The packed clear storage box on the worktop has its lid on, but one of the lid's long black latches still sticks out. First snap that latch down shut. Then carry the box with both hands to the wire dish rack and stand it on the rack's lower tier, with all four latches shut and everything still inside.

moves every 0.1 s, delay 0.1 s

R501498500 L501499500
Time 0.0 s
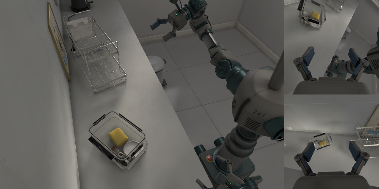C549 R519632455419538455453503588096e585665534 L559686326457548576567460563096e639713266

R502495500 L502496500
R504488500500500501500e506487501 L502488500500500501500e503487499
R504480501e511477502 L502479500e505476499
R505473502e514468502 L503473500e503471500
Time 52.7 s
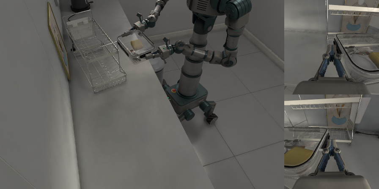C549 R473709579420508441441500580000e550684680 L510712516407508463463500593000e638717519

R494497515 L489497523
R499497505 L495497514
L499497507
hold
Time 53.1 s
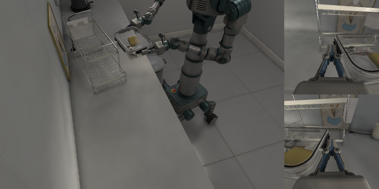C549 R468710588420507441441499581000e551679684 L505712525407507463463500593000e632717525

hold
hold
R497496492 L493497502
R489495488 L486496500
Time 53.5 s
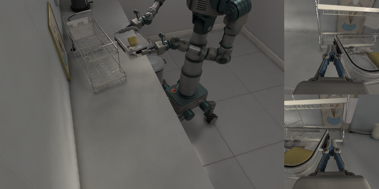C549 R469710588419507441441499581000e551679684 L505712525407508464464500593000e632717525

R480495484500498500500 L477495496
R475496482 L472495493500500500500
R473496480 L469495490
R473496479 L468496489
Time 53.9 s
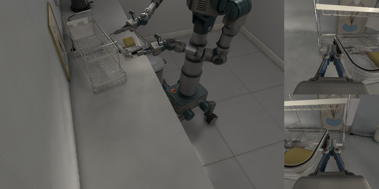C549 R459709584420507440440499580000e544682680 L496711521407508463463500593000e624717524

R473496478 L468496488
R474497477 L468496487
R474497477 L468496487
R474497477 L468496487e468494496
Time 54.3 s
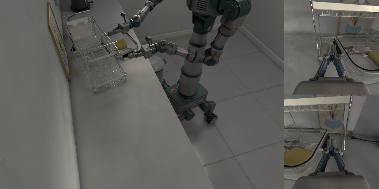C549 R445709576420507440440499580000e534687672 L482711513408508463463500593000e611717520

R473497477 L468496487
R473497477 L468496488
R473497476 L468496487
R474498477 L469497487
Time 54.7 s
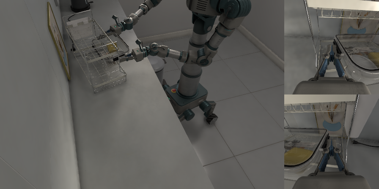C549 R431709568420507440440499580000e524690662 L468711505408508463463500593000e598714516

R476500477501499499500 L470499488
R480503480 L474502490501501499500
R486507483502499498500 L480506494501501498500
R492510487502499498500 L486508497501501498500
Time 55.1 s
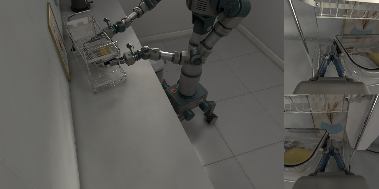C549 R419710561420508440440499580000e516691651 L456713498408509463463500593000e586709512

R497510490501499498500 L492509501501501498500
R502511492501499498500 L496509503501501498500
R504509494502499499500 L498508504501501498500
R505507494502499499500 L499506505
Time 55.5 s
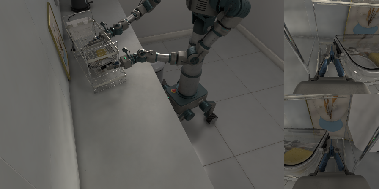C549 R415716559421512440440500580000e514693646 L452719496408513463463500593000e582707511

R505505494 L499503505500501499500
R505503494 L499501505
hold
hold
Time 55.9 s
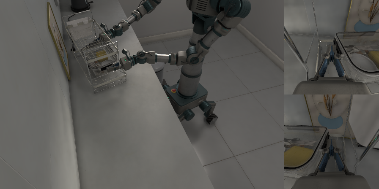C549 R415719559421513441440499580000e515693645 L452722496408514463463500593000e582707511

L499497505
hold
hold
R505500494 L499498505
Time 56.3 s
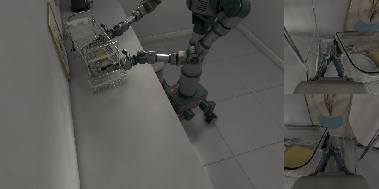C549 R415719559421513441440499580000e515694645 L452722496408514463463500593000e582707511

R504501494 L499499505
R503500497500501500500 L501498502500499500500
R501499500500504500500 L502497499500497500500
R501498503500506500500 L504497496501494500500
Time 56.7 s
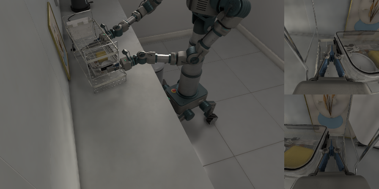C549 R415720559420513441441499580000e515694644 L452723496408514463462500593000e582707511

R502497505501507500500 L507496496501492500500
R508496509501505500500 L513496500500494500500e503502500
R516495512 L520496507e513507498
R527494517500501500500 L529496513
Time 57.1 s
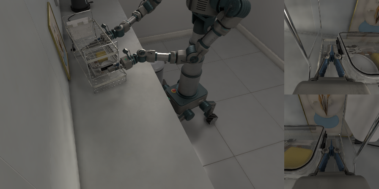C549 R416720561415514448448499585000e515693646 L455722495412514455454500589000e582707513

R536493522 L538494519
R543493525 L545493523
R546491526 L547493525
R548491526 L548493525
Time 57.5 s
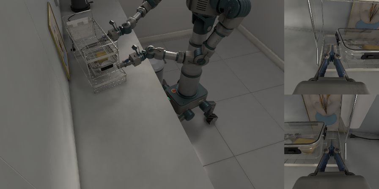C549 R430718570415515449448499586000e523690660 L470720503412515455454500589000e597714517

R547492526499500501540 L548493525500500501540
R546493526499500501540 L547493525500499501540
R543493523500500501540 L543495523499499501540
R526495513500500501540 L526496514499500501540
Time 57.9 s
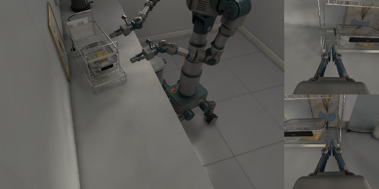C549 R450716582415514449448499586009e534682676 L490718515412515455454499589011e616717523

R509497504500500501540 L509498504500500500540
R499499499500500500540 L500499498500499500540
R499499499500500500529 L500499498500499500528
hold
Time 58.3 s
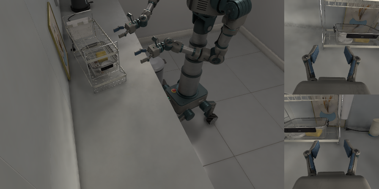C549 R457715586415514449448499586078e537678680 L497717518412514454454500589083e622717525

R503498500
hold
hold
hold
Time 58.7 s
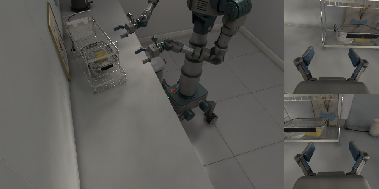C549 R457715586415514449448499586096e537679680 L497717518412514454454500589096e622717525

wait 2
L502499499
R501498499
L501499499
hold
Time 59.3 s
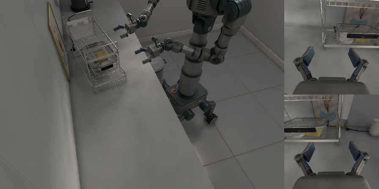C549 R457715586415514449448499586096e537679680 L497717518412515454454500589096e622717525

hold
hold
hold
hold
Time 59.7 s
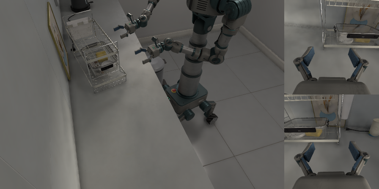C549 R457715586415514449448499586096e537679680 L497717518412515454454500589096e622717525

hold
hold
hold
hold
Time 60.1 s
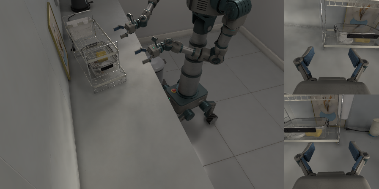C549 R457715586415514449448499586096e537679680 L497717518412515454454500589096e622717525

done
